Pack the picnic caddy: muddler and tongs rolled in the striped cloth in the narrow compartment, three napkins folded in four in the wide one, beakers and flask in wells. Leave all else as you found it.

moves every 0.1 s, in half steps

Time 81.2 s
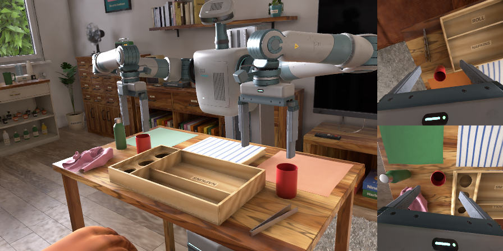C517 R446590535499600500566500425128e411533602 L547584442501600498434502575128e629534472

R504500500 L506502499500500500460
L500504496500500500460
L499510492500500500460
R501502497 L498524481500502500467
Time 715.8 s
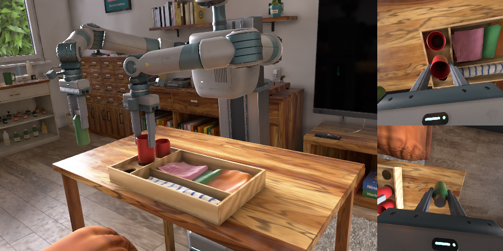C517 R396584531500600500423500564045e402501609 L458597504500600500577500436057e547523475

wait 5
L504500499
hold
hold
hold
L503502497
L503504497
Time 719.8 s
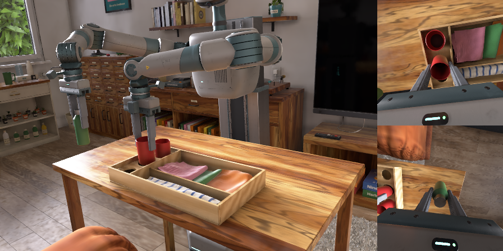C517 R396584531500600500423500564045e402501609 L458599503500600500577500436056e547524475

L502506499
L502508499
L502508499
L502508499
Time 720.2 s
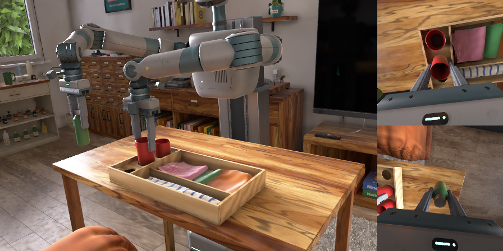C517 R396584531500600500423500564045e402501609 L458600503500600500577500436056e547525475

L500508497
L500508497
L503508497
L503508497
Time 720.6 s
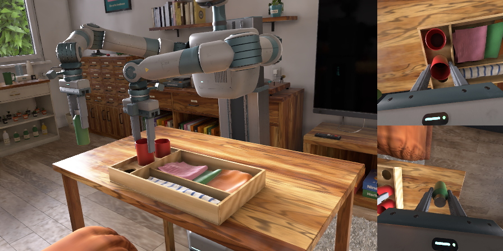C517 R396584531500600500423500564045e402501609 L458601503500600500577500436056e547525475

L503508497
hold
hold
hold
L504504499498500501500
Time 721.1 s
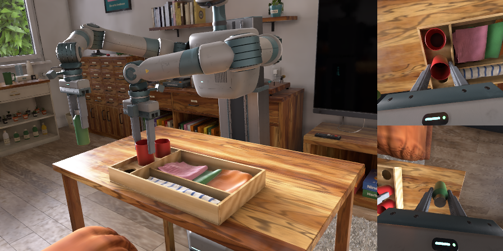C517 R396584531500600500423500564045e402501609 L458602503500600500577500436056e547526475

L504508499
L504512499497500503500
L503516500497500503500
L504518502497500503500
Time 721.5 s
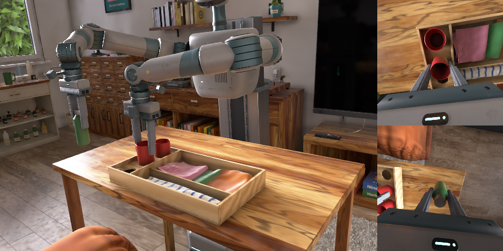C517 R396584531500600500423500564045e402501609 L458603503499600499577500436056e547526475

L504518502497500503500
L506518501497500503500
L504518499
L504516499
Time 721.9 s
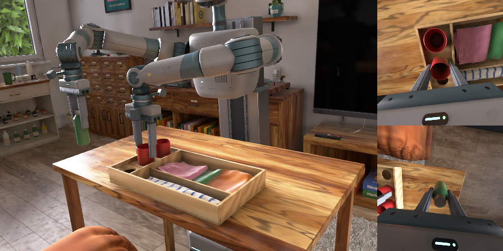C517 R396584531500600500423500564045e402501609 L458606503498600497577500436056e547528474

L503514500
L503510500
hold
hold
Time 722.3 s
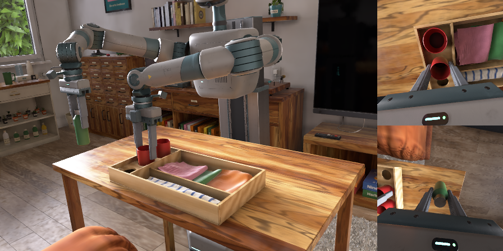C517 R396584531500600500423500564045e402501609 L458607503497600497577500436056e547529474

L503506497500500500514
hold
hold
hold
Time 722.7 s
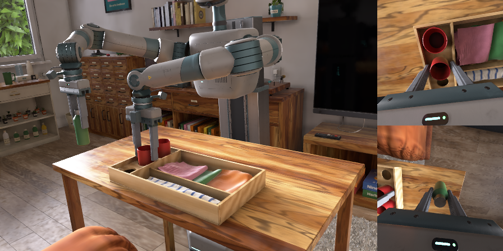C517 R396584531500600500423500564045e402501609 L458608503498600497577500436070e547529474

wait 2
L503496500
R506500498 L503488500e440480528
R508500494 L503472500e445470527
R511500491 L504454499e445464527
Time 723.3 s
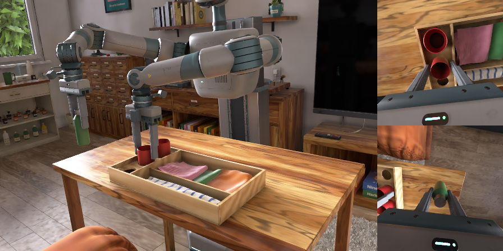C517 R396584530500600500423500564045e402501609 L458606504497600497577500436070e547527475

R514500489 L506440498e449458526
R519500485 L510432497501500502500e449454526
R529502479 L524434491501498502500
R539502468 L537436482501494502500
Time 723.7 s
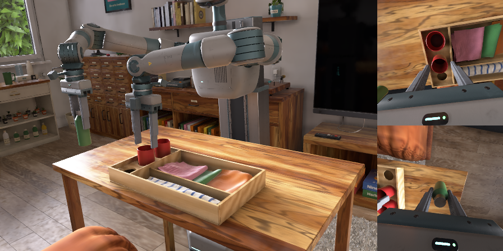C517 R398585528500600500423500564045e403501606 L459595503497600497577500436070e549521474

R551502458 L557442472500492500500
R560502451 L572444465502490499500
R567504446 L579448461502490499500
R570502443 L585450459502488499500e517458502
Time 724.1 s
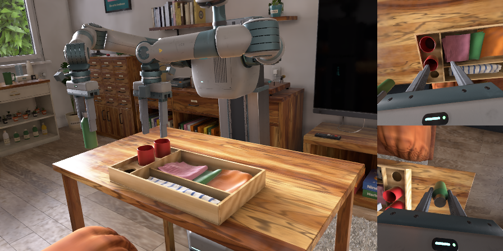C517 R407585521500600500423500564045e406501599 L469586498497600497580501440070e560517471

R570502440 L588460462502486499500e521462501
R571504439 L595468464502484499500e524466501
R574506439 L597478464503484497500e526476500
R577506437 L600482467503482497500e528478500
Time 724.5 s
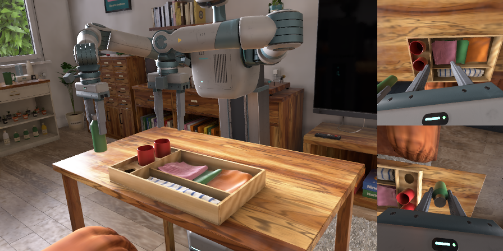C517 R418586511500600500423500564045e413502588 L484579493497600497585501447070e576513468

R577504437 L600484467503482497500e531478500
R578504434 L600484467502482499500e533478502
R576504435 L601484466503482497500e531478503
R576504435 L601486466503482497500e529480504
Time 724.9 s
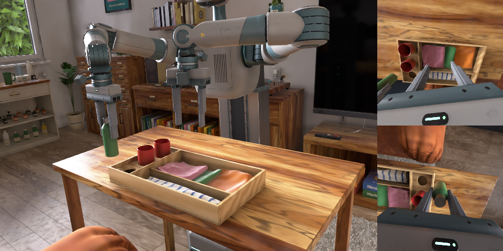C517 R431587501500600500423500564045e422504577 L500576487498600498590501456070e592513468

R573506438 L600486467503482497500e528480506
R570508443 L595488471502482499500e528482506
R556512454 L588490475502482499500e518482506
R542514466497500500500 L579492479502482499500e509480505
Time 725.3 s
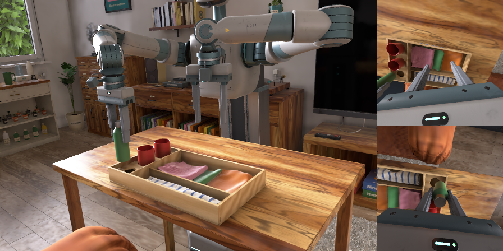C517 R442588491500600501423499564045e431506568 L515574482499600499594501465070e608514470

R525520477 L570494484502480499500
R516524485 L562494488502480499500
R511524488 L559496490502480499500
R508522491 L554498490500482500500
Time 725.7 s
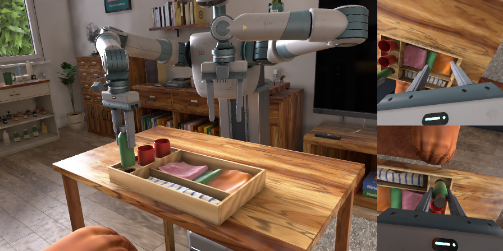C517 R445591489500600499423501564045e434509565 L526572480499600500597501476070e619515472

R506516492 L542500491500486500500
R506512495 L528500493
L515502496
hold
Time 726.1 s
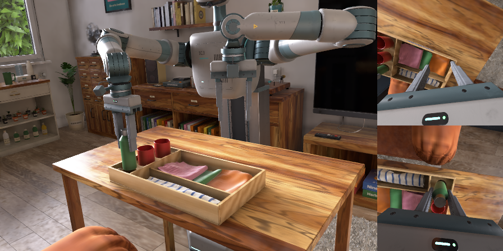C517 R446594488500600499423501564045e434511564 L531572479499600500598501482070e624515474

hold
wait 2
R500500497501500502500
L502502499
R499502498
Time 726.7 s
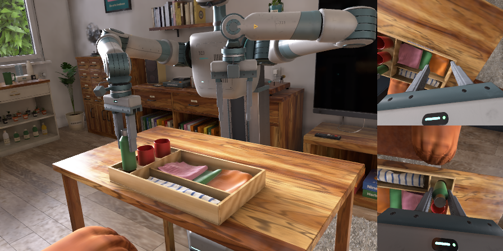C517 R446594488500600500423500564045e435511564 L532572479500600500598500482070e624516474

R500506500
R500510500
R499510498
R499508498
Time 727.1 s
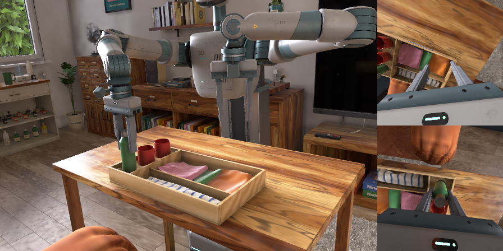C517 R446595488500600500423500564045e434511564 L532572479500600500598500482070e624516474

R499506498
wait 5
R500500497
R499500498
hold
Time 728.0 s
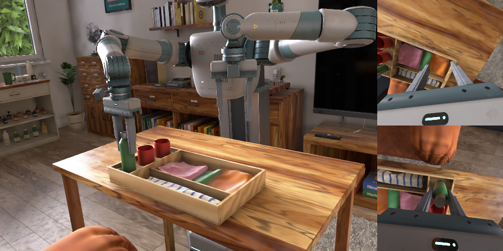C517 R445596488500600500423500564045e434512564 L532572479500600500598500482070e624516474

hold
R500500497
R500502497
R500504497
R502508499
R500508497
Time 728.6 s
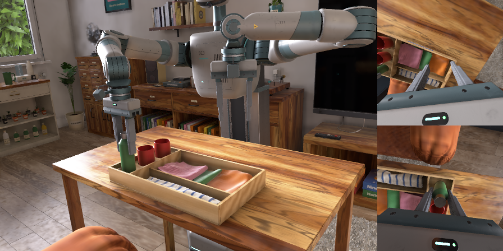C517 R445596488500600500423500564045e434512564 L532572479500600500598500482070e624516474

R502510499
hold
R502506499
hold
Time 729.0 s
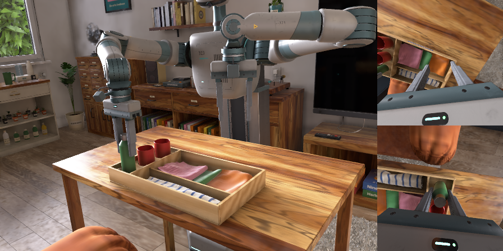C517 R445598488500600500423500564045e434513564 L532572479500600500598500482070e624516474

hold
hold
R500502497
R500506497
R502512496
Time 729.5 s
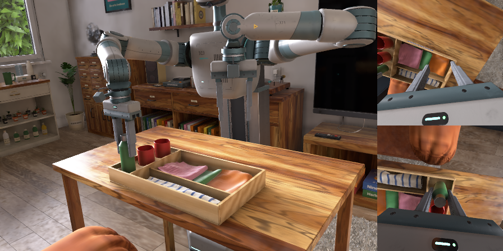C517 R445598488500600500423500564045e434513564 L532572479500600500598500482070e624516474

R503516497
R502520499
R502520499
R500520497
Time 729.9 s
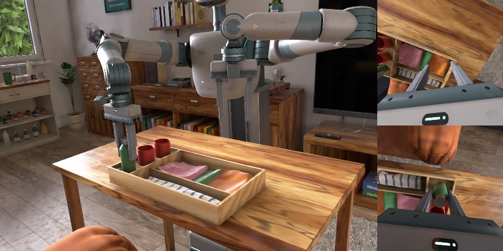C517 R445601488500600500423500564045e434515564 L532572479500600500598500482070e624516474

R500516497
R500512497
R502508499
R502506499
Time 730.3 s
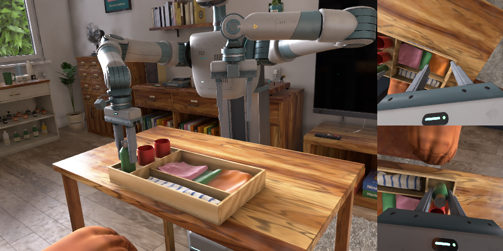C517 R445603488500600500423500564045e434516564 L532572479500600500598500482070e624516474

R502506499
hold
hold
R502504499500500500525
hold
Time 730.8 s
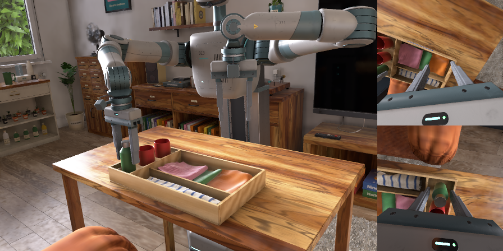C517 R445604488500600500423500564070e434517564 L532572479500600500598500482070e624516474

hold
hold
hold
R500502497
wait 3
R502498499
R502492499
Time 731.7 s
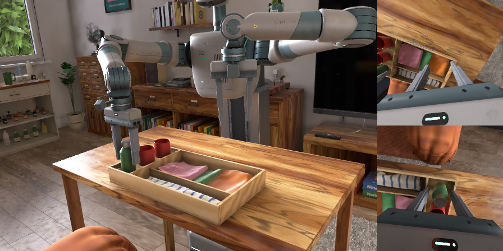C517 R445604488500600499423500564070e434517564 L532572479500600500598500482070e624516474

R502480499
R500466497
R500450497
R500438497
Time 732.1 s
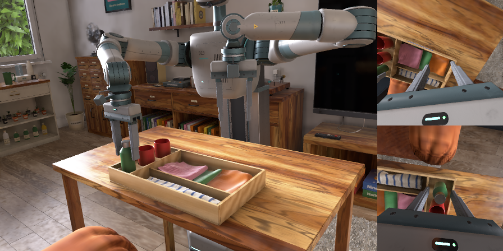C517 R445599488500600499423500564070e434514564 L532572479500600500598500482070e624516474

R502432499
R501430502
R499430508500498500500
R496432521502496499500e446448560
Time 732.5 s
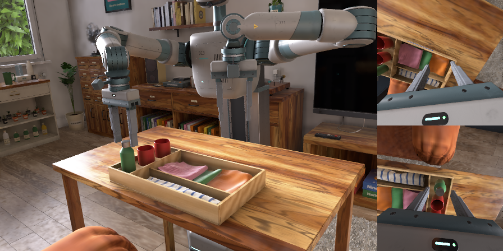C517 R445588489500600499423500564070e434507566 L532572479500600500598500482070e624516474

R492432538500492500500
R490436554503490500500
R489442571501486502500
R487448583502486499500
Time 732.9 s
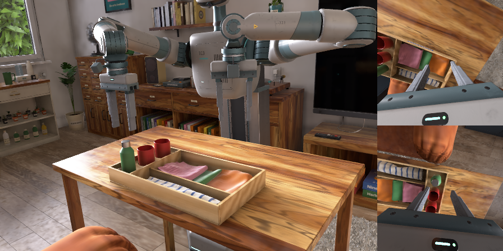C517 R444577496499600499420500560070e429498573 L532572479500600500598500482070e624516474

R486460594502484499500
R487470601502484499500
R488480608503482500500
R487484611503482500500
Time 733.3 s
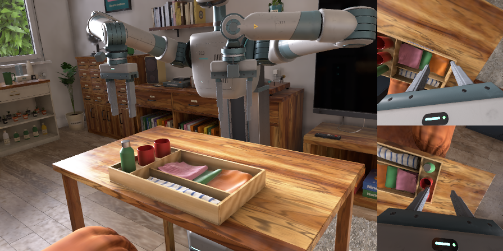C517 R441571513500600499415500552070e419491586 L532572479500600500598500482070e624516474

R487488614502482499500
R487490614502482499500
R487490614502482499500
R489490613503482500500
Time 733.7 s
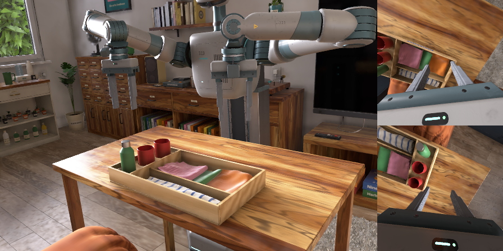C517 R439569532500600499410500543070e410488602 L532572479500600500598500482070e624516474

R490490601503484500500e434504644
R493492586503486500500
R494494559502490499500
R498498535
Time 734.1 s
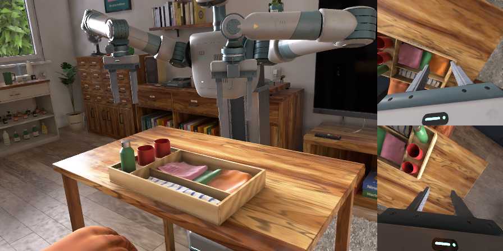C517 R437567547500600499407500536070e405486615 L532572480500600500598500482070e624516474

R500500516
R501500504501498502500
R503500500
hold
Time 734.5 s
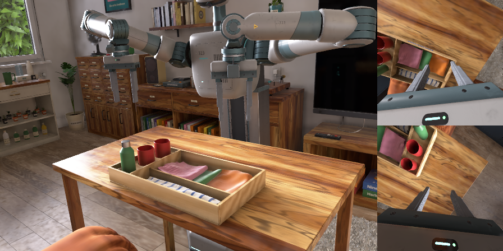C517 R437567549500600500406500534070e404486617 L532572479500600500598500482070e624516474

hold
hold
hold
hold
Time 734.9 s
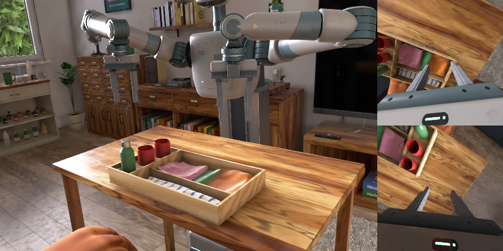C517 R437567549499600500406500534070e404486617 L532572479500600500598500482070e624516474

hold
hold
hold
hold
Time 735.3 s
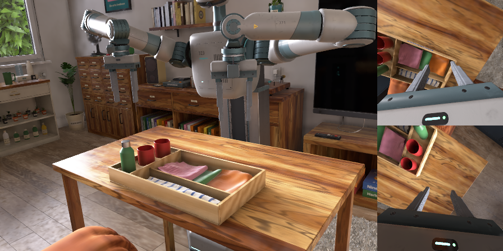C517 R437567549499600500406500534070e404486617 L532572479500600500598500482070e624516474

done
